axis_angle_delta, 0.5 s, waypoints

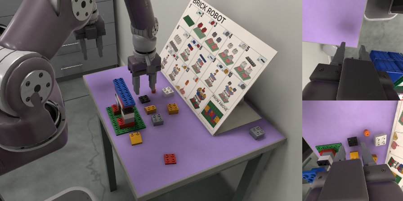R 439 1 55, 0 0 -100, 98 -18 0, 46. L 339 168 134, 0 0 -100, -97 22 0, 41. Base. Camera 40 -610 649, 43 61 -67, 83 -56 2

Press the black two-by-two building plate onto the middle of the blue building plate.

right position: 0.0 0.0 -2.7; rotation: -0.36 -0.93 0.00 0.5
left position: 0.0 0.0 0.0; rotation: 0.95 0.30 -0.08 0.1
base: 0.0 0.0 0.0
